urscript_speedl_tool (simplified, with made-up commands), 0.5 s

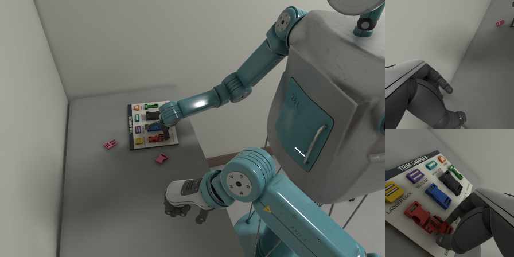R -94 818 858, 0 100 0, -17 0 98, 11, tips 16 29 124, 15 66 125, 7 45 63. L -2 541 321, 0 100 0, 97 0 -26, 25, tips 15 -19 124, 15 -75 126, 7 -43 74. Base. Camera 852, 1 67 74, 100 -2 0

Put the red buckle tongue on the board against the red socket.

right: speedl(in_tool([0.003, -0.001, 0.018, 0.00, 0.00, -0.02]), a=5)
right: rq_move(255)
right: set_thumb([0.000, 0.000, 0.000])
right: set_index([0.000, 0.000, 0.000])
right: set_middle([0.000, 0.000, 0.000])
left: speedl(in_tool([0.000, 0.000, 0.000, 0.00, 0.00, 0.00]), a=5)
left: rq_move(188)
left: set_thumb([0.000, 0.000, 0.000])
left: set_index([0.000, 0.000, 0.000])
left: set_middle([0.000, 0.000, 0.000])
set_base([0.000, 0.000, 0.000])
